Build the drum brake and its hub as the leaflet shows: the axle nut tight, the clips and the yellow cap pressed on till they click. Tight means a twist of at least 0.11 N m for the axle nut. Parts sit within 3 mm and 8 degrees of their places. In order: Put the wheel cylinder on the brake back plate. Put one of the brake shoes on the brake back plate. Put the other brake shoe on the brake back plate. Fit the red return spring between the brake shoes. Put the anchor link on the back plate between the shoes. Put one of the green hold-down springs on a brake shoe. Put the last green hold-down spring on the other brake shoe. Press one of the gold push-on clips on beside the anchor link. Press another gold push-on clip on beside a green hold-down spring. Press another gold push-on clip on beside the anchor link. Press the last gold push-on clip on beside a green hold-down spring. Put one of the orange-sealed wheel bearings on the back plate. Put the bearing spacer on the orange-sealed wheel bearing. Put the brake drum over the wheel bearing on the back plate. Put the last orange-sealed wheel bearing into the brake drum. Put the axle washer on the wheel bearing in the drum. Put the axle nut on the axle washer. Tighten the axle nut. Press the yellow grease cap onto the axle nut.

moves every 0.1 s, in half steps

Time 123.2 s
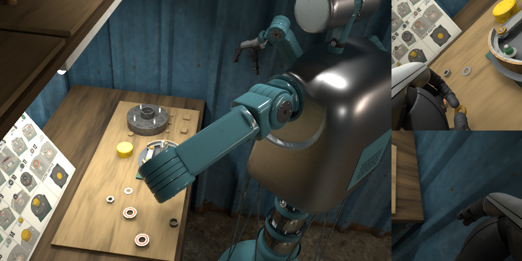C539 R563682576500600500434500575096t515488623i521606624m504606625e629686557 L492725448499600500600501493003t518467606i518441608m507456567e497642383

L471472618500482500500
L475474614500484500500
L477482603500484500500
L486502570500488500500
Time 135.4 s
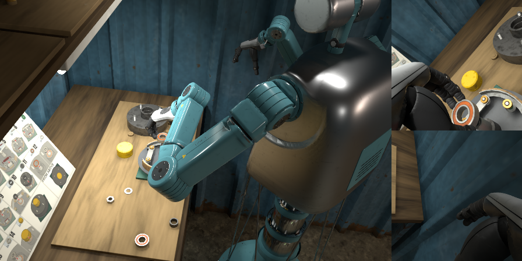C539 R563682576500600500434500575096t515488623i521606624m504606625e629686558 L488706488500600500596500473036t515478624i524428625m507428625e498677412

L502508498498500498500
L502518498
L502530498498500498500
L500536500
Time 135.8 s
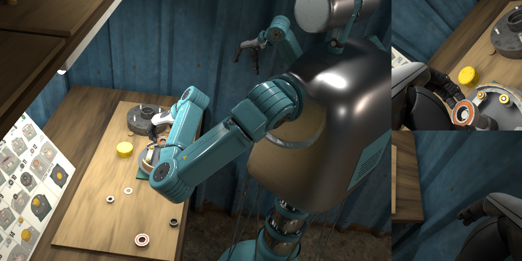C539 R563682576500600500434500575096t515488623i521606624m504606625e629686558 L488710488501600498596499473036t515478624i524428625m507428625e499677411

L500540500
L500540500
L500536500e505502493
L500532500
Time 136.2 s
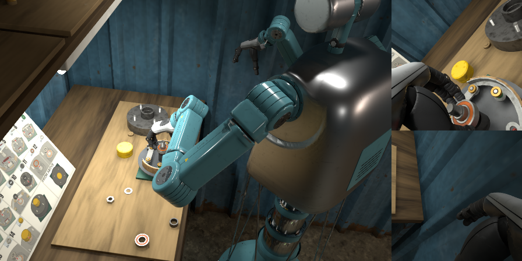C539 R563682576500600500434500575096t515488623i521606624m504606625e629686558 L488719488501600498596499473036t515478624i524428625m507428625e501679410

L500526500
L500516500
L500506500
hold
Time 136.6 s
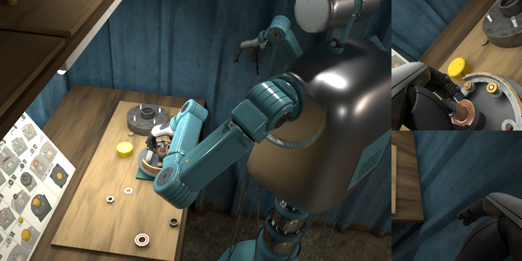C539 R563682576500600500434500575096t515488623i521606624m504606625e629686557 L488722488501600498596499473036t515478624i524428625m507428625e502680409

hold
L500500500t500495499i499503500m500502499
Lt501500500i500501500m500501500
L498500500t500501500i500499500m500499500
Lt500501500i500498500m500498500
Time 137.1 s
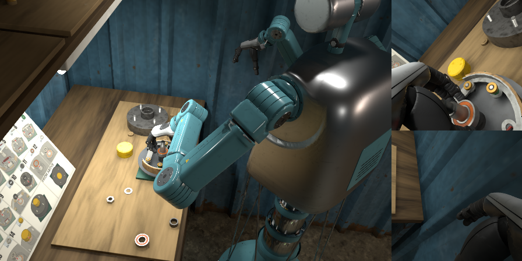C539 R563682576500600500434500575096t515488623i521606624m504606625e629686557 L488722488501600498596499473038t515480624i524427625m507427625e502680409

Lt500502500i500497500m500497500
hold
Li500499500
Lt500501500m500499500
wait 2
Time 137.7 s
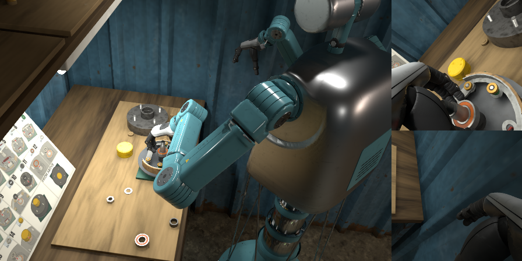C539 R563682576500600500434500575096t515488623i521606624m504606625e629686557 L488722488501600498596499473043t515482624i524424625m507424625e502679409

hold
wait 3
L500480500
L500456500
L498422498
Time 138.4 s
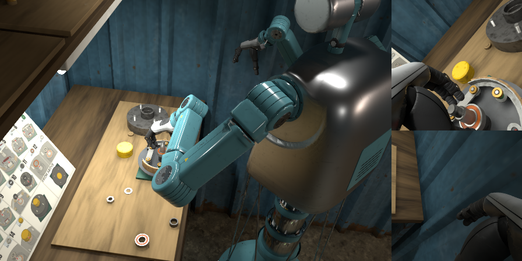C539 R563682576500600500434500575096t515488623i521606624m504606625e629686557 L488715488501600498596499473043t515482624i524424625m507424625e501679410

L491402493500504500500
L469414473500516500500
L448442451500526500500
L454474445500526500500e483402405
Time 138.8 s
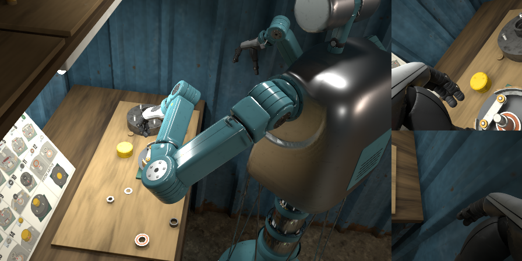C539 R563682576500600500434500575096t515488623i521606624m504606625e629686557 L480699481500600499592499461044t515483624i524424625m507424625e495668403

L470498449500524500500
L480510452500522500500
L480512452502522500500
L491514457502520500500
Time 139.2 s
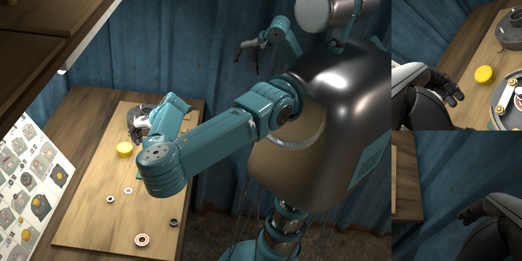C539 R563682576500600500434500575096t515488623i521606624m504606625e629686557 L476701470500600499585499447044t515483624i524424625m507424625e494642386

L511520458502520500500e483318514
L523524457500520498500e495362523
L525524451500518498500e506408517
L530530442500520500500e512442501
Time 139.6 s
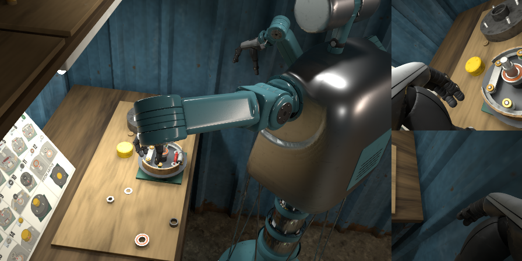C539 R563682576500600500434500575096t515488623i521606624m504606625e629686558 L480707461500600499576499435044t515483624i524424625m507424625e493613389

L544542423502526500500e521464486
L554550411502532500500
L558552405500534500500
L558554405500534500500
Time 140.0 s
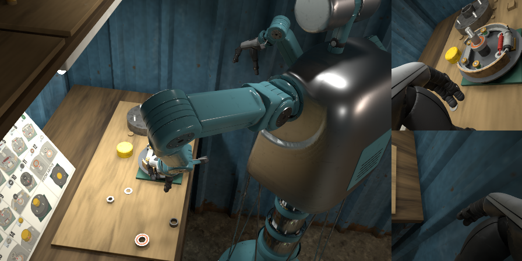C539 R563682576500600500434500575096t515488623i521606624m504606625e629686557 L491717442500600500559501419044t515483624i524424625m507424625e498608384

L558554407500534500500
L553548418498530498500
L539536439498522498500
L524522463500514500500
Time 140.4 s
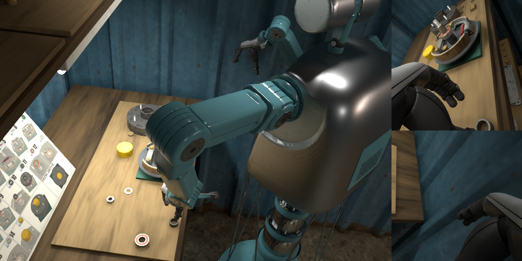C539 R563682576500600500434500575096t515488623i521606624m504606625e629686557 L501726427500600500543500410044t515483624i524424625m507424625e501611379

L510508485
hold
L500500500
hold
L498506500t500499500m500501500
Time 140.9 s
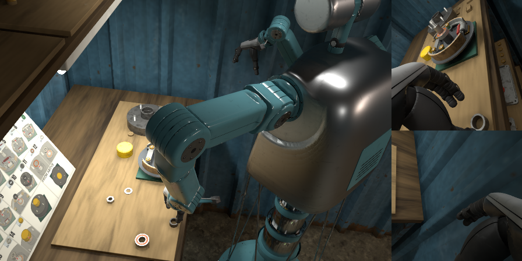C539 R563682576500600500434500575096t515488623i521606624m504606625e629686557 L502726426500600501541501409044t515483624i524424625m507424625e501612379

L498518500t500492499i499504500m499504499
L498534500498502498500t500498500i500501500m500502500
L500546498t500495500i500503500m500503500
L500546500t501485497i500508499m500507499
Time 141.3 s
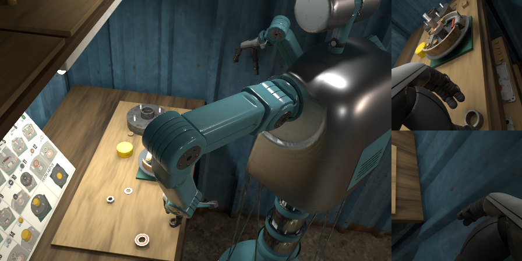C539 R563682576500600500434500575096t515488623i521606624m504606625e629686557 L501733425501600500541499409037t515478624i524426625m507427625e500618379

L500532500t500499500i500501500m500501500
L500516500t500505500
L500506500t499509502
hold
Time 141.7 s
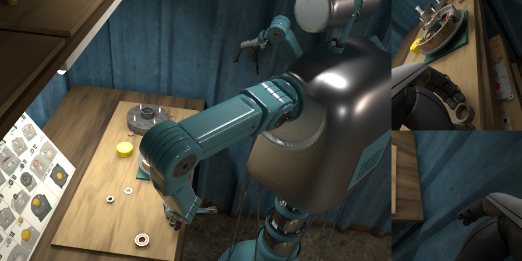C539 R563682576500600500434500575096t515488623i521606624m504606625e629686557 L501738425501600500541499409035t515478624i524428625m507428625e498623379

Lt500501500
hold
Lt500493499i500505500m500504500
Lt500495500
Li500505500m500505500
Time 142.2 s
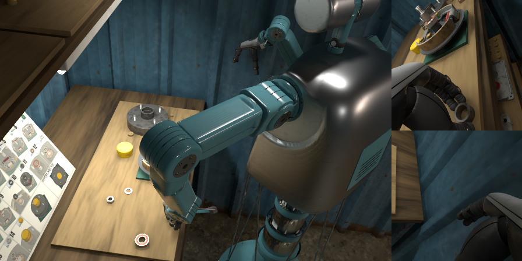C539 R563682576500600500434500575096t515488623i521606624m504606625e629686557 L501738425501600499541499409028t515474624i524432625m507431625e498623379

Lt500497500i500505500m500504500
Lt500497500i500505500m500504500
Lt500496500i500502500m500505500
Lt500501500i500499500m500505500
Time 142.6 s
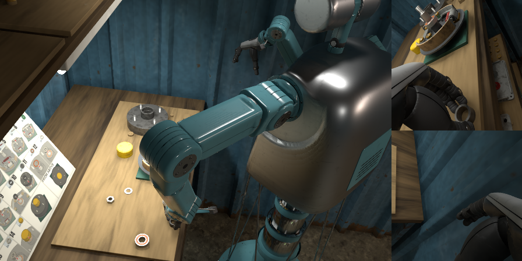C539 R563682576500600500434500575096t515488623i521606624m504606625e629686557 L501738425501600500541499409023t515473625i524435626m507436625e498623379

Lt500498500i500502500m499500500
Lt500494499i499505499m500501499
Lt501492498
Lt501494498m500502499
